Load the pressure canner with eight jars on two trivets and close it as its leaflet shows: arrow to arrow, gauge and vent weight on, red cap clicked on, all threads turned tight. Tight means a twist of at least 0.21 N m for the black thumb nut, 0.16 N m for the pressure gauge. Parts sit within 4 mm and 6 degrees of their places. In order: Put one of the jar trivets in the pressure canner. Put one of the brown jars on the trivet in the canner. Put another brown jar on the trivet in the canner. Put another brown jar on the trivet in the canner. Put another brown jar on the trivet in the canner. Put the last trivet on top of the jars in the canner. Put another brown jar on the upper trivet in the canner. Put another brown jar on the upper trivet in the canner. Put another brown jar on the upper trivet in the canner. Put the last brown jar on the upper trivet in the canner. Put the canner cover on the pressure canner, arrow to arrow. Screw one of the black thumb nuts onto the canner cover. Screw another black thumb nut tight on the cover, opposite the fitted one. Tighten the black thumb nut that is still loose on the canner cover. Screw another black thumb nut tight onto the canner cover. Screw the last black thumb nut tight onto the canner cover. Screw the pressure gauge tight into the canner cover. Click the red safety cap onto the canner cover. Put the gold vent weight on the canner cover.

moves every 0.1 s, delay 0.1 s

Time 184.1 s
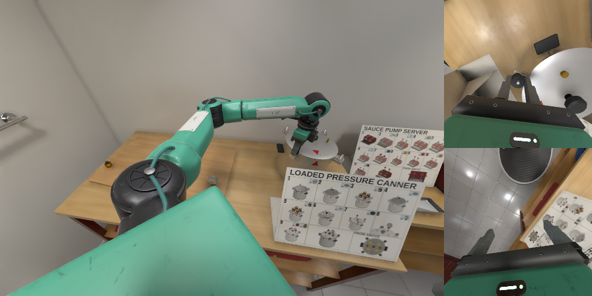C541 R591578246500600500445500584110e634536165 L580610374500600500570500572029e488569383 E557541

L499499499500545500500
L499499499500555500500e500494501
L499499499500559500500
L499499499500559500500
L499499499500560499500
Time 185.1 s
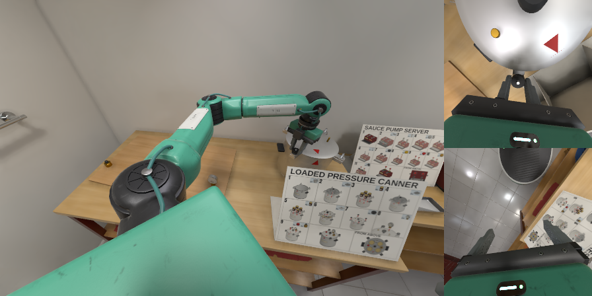C541 R592576246500600500445500584110e633535165 L580609374500600500536500407029e488565384 E557541

L499499499500560500500e500496500
L499499499500560500500
L499499499500560500500
L499499499500560500500
L499499499500560500500
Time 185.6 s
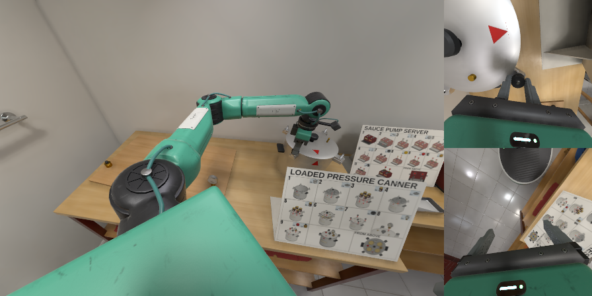C541 R591577246500600500445500584110e634536165 L580610374500600500433500426029e488565384 E557541

L499499499500560500500
L499499499500561500500
L499499499500560499500
L499499499500560499500e501497500
L499499499500560500500
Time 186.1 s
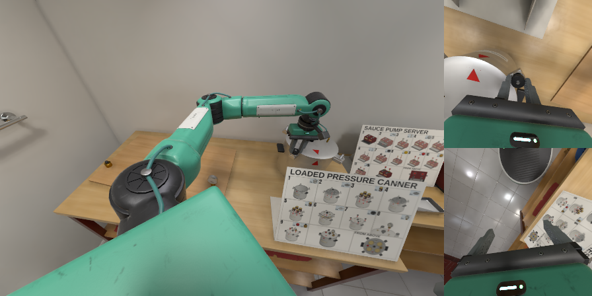C541 R591577246500600500445500584110e633536165 L580610374500600500407500537029e488564384 E557541

L498499499500560500500
L498499499500557500500
L498499499500543500500
L498499499500525500500
L498499499500511500500
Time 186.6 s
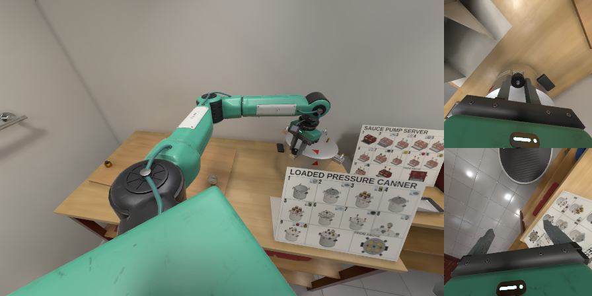C541 R591577246500600500445500584110e633536165 L580610374500600500466500594029e488564384 E557541

hold
hold
L498499499500500500510
L498499499500500500508
hold
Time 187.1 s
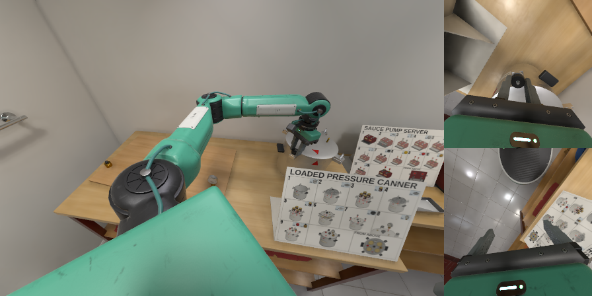C541 R591577246500600500445500584110e633536165 L580610374500600500469499595039e487564384 E557541

hold
L500499499500497500500
L500499499500485500500
L500498499500471500500
L499498499500456500500
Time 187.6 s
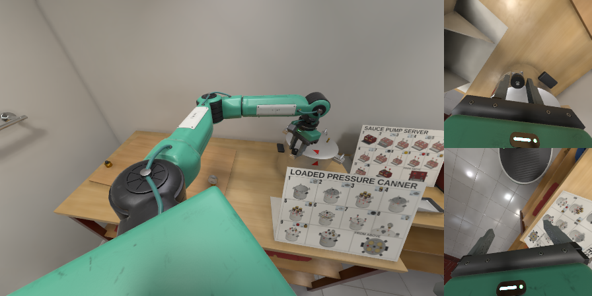C541 R592577246500600500445500584110e634536165 L580610374500600500449500586037e488564384 E557541

L499499499500446500500e500499500
L499499499500441500500
L499499499500440500500
L499499499500440500500
L499499499500440500500
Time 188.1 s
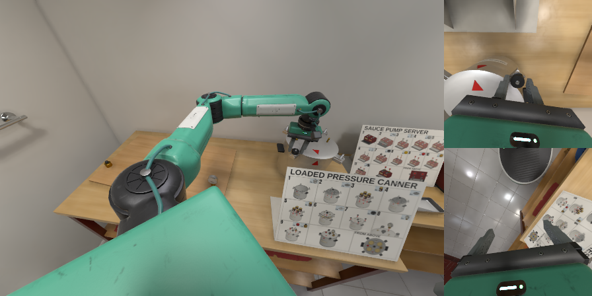C541 R592577246500600500445500584110e634536165 L580610374500600500401500510037e488564384 E557541

L499499499500440500500
L499499499500439500500
L499499499500440500500
L499499499500440500500e501498500
L500499499500440500500
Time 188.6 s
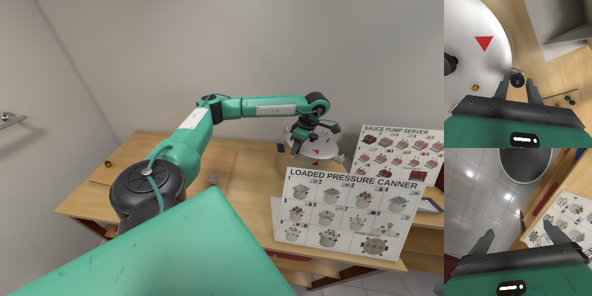C541 R592577246500600500445500584110e634536165 L579610374500600500446500416037e487565384 E557541

L500499499500440500500
L500499498500440500500
L499499499500440500500
L499499499500440500500
L499499499500440501500
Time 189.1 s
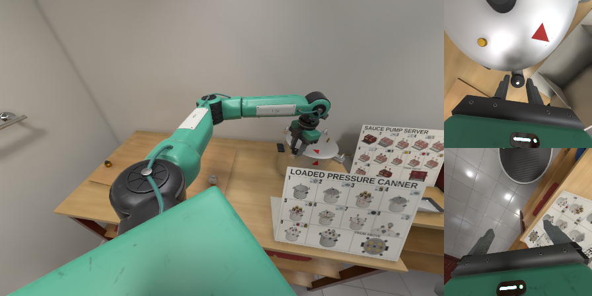C541 R592577246500600500445500584110e634536165 L580609374500600500560500420037e488566384 E557541

L500499499500440501500
L500499499500440500500
L500499499500440500500
L499499499500439500500
L499499499500440500500e503501499
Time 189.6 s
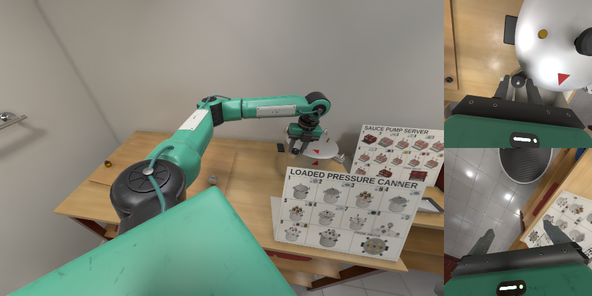C541 R592577246500600500445500584110e634536165 L580609374500600500600500506037e488567384 E557541

L499499500500443500500
L499499500500458500500
L499499499500475500487
L500499499500489500500
hold
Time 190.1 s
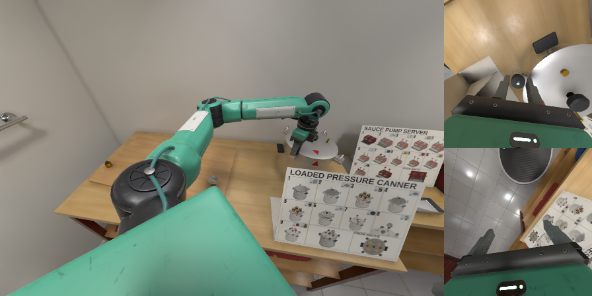C541 R592578246500600500445500584110e634536165 L580610374500600500568499573028e488569383 E557541

hold
L499499499500502500495
L499499499500514500500
L499499499500529500500
L499499498500544500500
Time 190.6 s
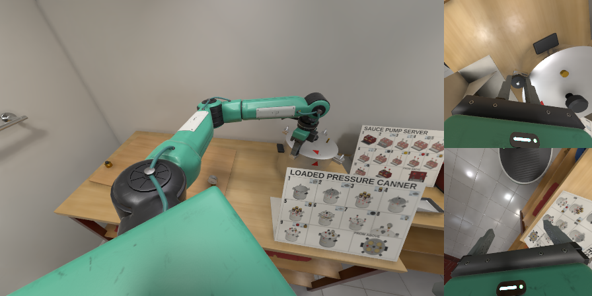C541 R592578246500600500445500584110e634536165 L580610374500600500577500563028e488569383 E557541

L499499498500554500500
L499499498500559500500e503496500
L499499498500560500500
L499499498500560500500
L499499498500560500500
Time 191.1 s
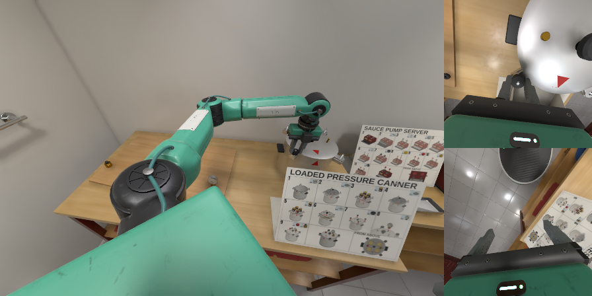C541 R591577246500600500445500584110e634536165 L580610374500600500595500468027e488567384 E557541

L499499498500560499500
L499499498500561499500
L499499498500560499500
L498499499500560499500e502497500
L498499499500560500500
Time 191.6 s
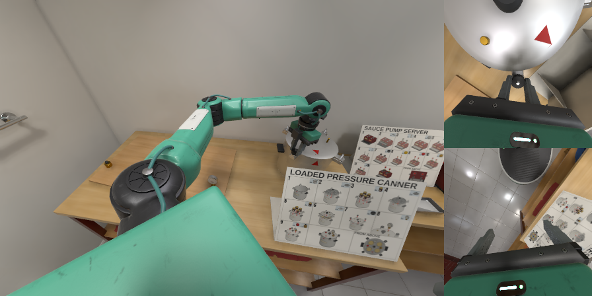C541 R591577246500600500445500584110e634536165 L580610374500600500515500401027e488566384 E557541

L498499499500560500500
L498499499500560500500
L498499499500560500500
L498499499500560500500
L499499499500560500500e502495500
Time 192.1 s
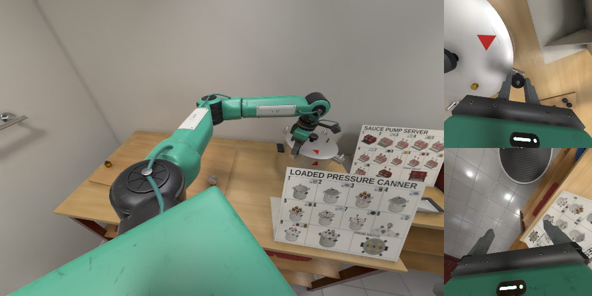C541 R591577246500600500445500584110e633536165 L580610374500600500413500451027e488565384 E557541

L499499499500560500500
L499499499500561499500
L499499499500561499500
L499499499500560500500
L499499499500559500500
